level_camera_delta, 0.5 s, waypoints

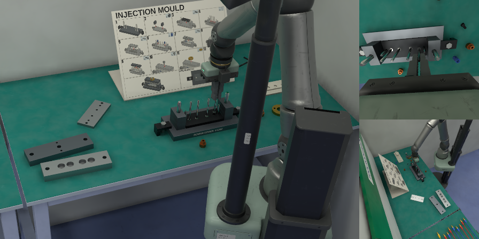R 189 1066 1528, 0 100 0, 92 0 39, 4. Base. Camera 1173, 4 61 79, 100 -7 0

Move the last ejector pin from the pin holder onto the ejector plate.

R500512500500500500496
